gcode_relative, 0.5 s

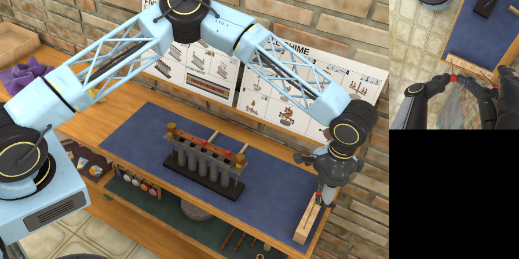R 723 -394 238, 3 5 -100, 71 70 6, 8, tips 0 -19 175, 30 104 172, 0 13 177, -30 103 172. Camera 79 -702 1078, 42 58 -70, 82 -57 1

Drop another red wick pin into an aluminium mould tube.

G91 G1 X-29.6 Y64.7 Z53.6 A0.0 B0.0 C0.0 S0.0
M100 (index) 0.0 0.6 -0.2
M100 (ring) 0.0 -5.0 2.2
